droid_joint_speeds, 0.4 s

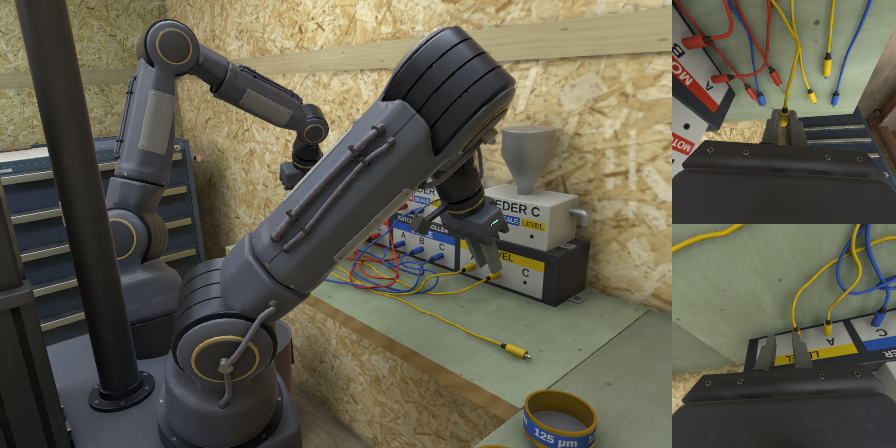R joints 26 34 48 101 -70 56 62, 548 -200 852, 43 -8 -90, 18 98 0, 22. L joints -33 26 -31 98 -36 61 98, 481 284 877, 10 41 -91, -97 24 0, 11. Torso joints 369. Base. Camera -126 -678 1180, 56 77 -30, 80 -60 -5

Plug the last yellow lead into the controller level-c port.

[-0.04, -0.18, -0.08, 0.10, 0.04, 0.23, 0.70, 0.80, -0.31, -0.05, 0.26, -0.01, -0.04, 0.09, -0.26, 1.00, -0.001, 0.000, 0.000, 0.000]
